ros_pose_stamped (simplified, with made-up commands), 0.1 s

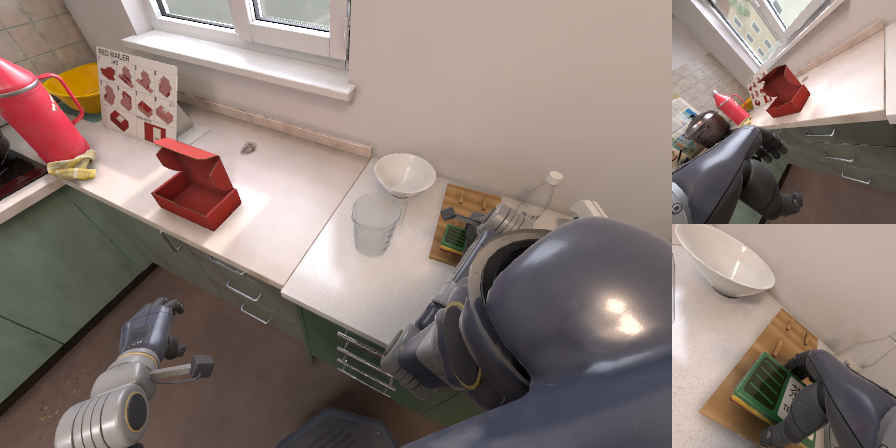R 297 -583 843, 0 0 -100, 57 -82 0, 86, tips 15 -4 124, 21 98 125, 4 97 125, -13 98 122, -28 98 106. L 436 116 898, 31 -7 -95, -92 22 -31, 58, tips 15 -10 124, 21 -83 125, 4 -84 125, -13 -84 122, -27 -86 109. Base. Head -32 50. Camera 97 -42 1469, 54 -34 -77, -53 -85 0
right_pose: {position: {x: 0.2972, y: -0.5833, z: 0.8429}, orientation: {x: 0.954, y: 0.300, z: -0.003, w: 0.001}}
right_gripper: {position: 0.0862}
right_thumb: {thumb_x: 0.0155, thumb_y: -0.0039, thumb_z: 0.1244}
right_index: {index_x: 0.0210, index_y: 0.0975, index_z: 0.1254}
right_middle: {middle_x: 0.0037, middle_y: 0.0970, middle_z: 0.1252}
right_ring: {ring_x: -0.0128, ring_y: 0.0979, ring_z: 0.1217}
right_little: {little_x: -0.0276, little_y: 0.0977, little_z: 0.1058}
left_pose: {position: {x: 0.4364, y: 0.1155, z: 0.8977}, orientation: {x: -0.613, y: 0.774, z: -0.123, w: 0.100}}
left_gripper: {position: 0.0584}
left_thumb: {thumb_x: 0.0148, thumb_y: -0.0103, thumb_z: 0.1241}
left_index: {index_x: 0.0208, index_y: -0.0834, index_z: 0.1253}
left_middle: {middle_x: 0.0039, middle_y: -0.0840, middle_z: 0.1255}
left_ring: {ring_x: -0.0126, ring_y: -0.0843, ring_z: 0.1215}
left_little: {little_x: -0.0272, little_y: -0.0864, little_z: 0.1090}
base: {forward: 0.0000, left: 0.0000, turn_left: 0.000}
head: {pan: -0.557, tilt: 0.873}

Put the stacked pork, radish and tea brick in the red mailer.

right_pose: {position: {x: 0.2969, y: -0.5820, z: 0.8351}, orientation: {x: 0.954, y: 0.300, z: -0.003, w: 0.001}}
right_gripper: {position: 0.0865}
right_thumb: {thumb_x: 0.0156, thumb_y: -0.0038, thumb_z: 0.1244}
right_index: {index_x: 0.0209, index_y: 0.0980, index_z: 0.1254}
right_middle: {middle_x: 0.0038, middle_y: 0.0978, middle_z: 0.1252}
right_ring: {ring_x: -0.0127, ring_y: 0.0981, ring_z: 0.1217}
right_little: {little_x: -0.0276, little_y: 0.0976, little_z: 0.1060}
left_pose: {position: {x: 0.4362, y: 0.1155, z: 0.8978}, orientation: {x: -0.613, y: 0.774, z: -0.124, w: 0.100}}
left_gripper: {position: 0.0588}
left_thumb: {thumb_x: 0.0149, thumb_y: -0.0100, thumb_z: 0.1241}
left_index: {index_x: 0.0208, index_y: -0.0836, index_z: 0.1253}
left_middle: {middle_x: 0.0039, middle_y: -0.0842, middle_z: 0.1255}
left_ring: {ring_x: -0.0126, ring_y: -0.0845, ring_z: 0.1215}
left_little: {little_x: -0.0272, little_y: -0.0863, little_z: 0.1090}
base: {forward: -0.0001, left: 0.0001, turn_left: 0.000}
